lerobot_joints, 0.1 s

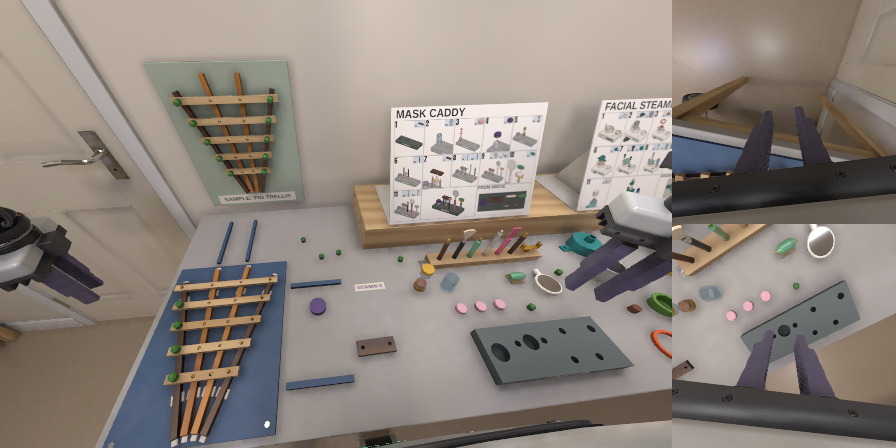R joints 74 103 -64 122 98 -96 -121, 289 -462 198, 1 0 -100, -62 -79 0, 30. L joints 90 71 -98 82 -89 82 -60, 464 494 91, 0 0 -100, 94 34 0, 30. Torso joints 352. Base. Head -7 45. Camera 151 -10 543, 70 -9 -71, -13 -99 0
{"right_j1.pos": 74.0, "right_j2.pos": 103.0, "right_j3.pos": -64.2, "right_j4.pos": 122.3, "right_j5.pos": 98.2, "right_j6.pos": -96.4, "right_j7.pos": -121.2, "right_grip.pos": 23, "left_j1.pos": 89.5, "left_j2.pos": 71.4, "left_j3.pos": -97.9, "left_j4.pos": 81.9, "left_j5.pos": -88.9, "left_j6.pos": 81.6, "left_j7.pos": -59.5, "left_grip.pos": 23, "t1.pos": 351.6, "forward.pos": 0.0, "left.pos": 0.0, "turn_left.pos": 0.0, "pan.pos": -7.3, "tilt.pos": 44.9}

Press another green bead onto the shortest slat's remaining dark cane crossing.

{"right_j1.pos": 74.0, "right_j2.pos": 103.0, "right_j3.pos": -64.3, "right_j4.pos": 122.3, "right_j5.pos": 98.2, "right_j6.pos": -96.4, "right_j7.pos": -121.3, "right_grip.pos": 23, "left_j1.pos": 89.7, "left_j2.pos": 70.2, "left_j3.pos": -97.6, "left_j4.pos": 83.0, "left_j5.pos": -89.1, "left_j6.pos": 82.1, "left_j7.pos": -57.2, "left_grip.pos": 23, "t1.pos": 351.6, "forward.pos": 0.1, "left.pos": 0.0, "turn_left.pos": 0.0, "pan.pos": -7.3, "tilt.pos": 44.9}
